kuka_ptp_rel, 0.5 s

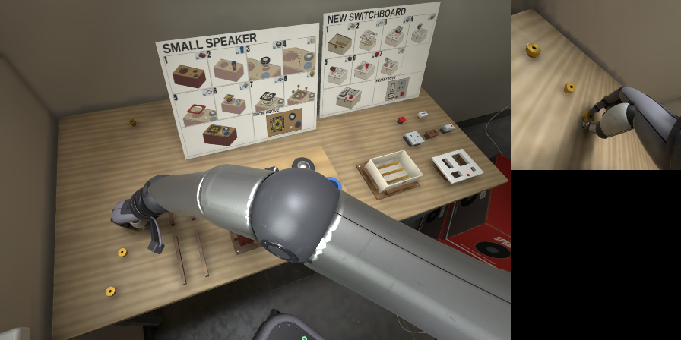R joints 101 -8 -1 59 66 -17 -82, 643 -44 21, 0 0 -100, 86 50 0, 5, tips 13 26 104, 13 52 105, 6 37 55, -8 34 50. Torso joints 817. Base. Camera 346 -8 630, 23 -47 -85, -82 -57 9

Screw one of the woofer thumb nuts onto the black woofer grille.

PTP_REL {A1 13.50, A2 -1.78, A3 -3.92, A4 7.13, A5 -3.26, A6 -11.75, A7 1.12}
GRIP(0.0)
SET_thumb({thumb_x 0.2, thumb_y 2.6, thumb_z -1.0})
SET_index({index_x 0.8, index_y -3.8, index_z -1.8})
SET_middle({middle_x 0.1, middle_y 0.1, middle_z 1.1})
SET_ring({ring_x 0.0, ring_y 2.0, ring_z -1.0})
SET_torso({t1 -0.8})
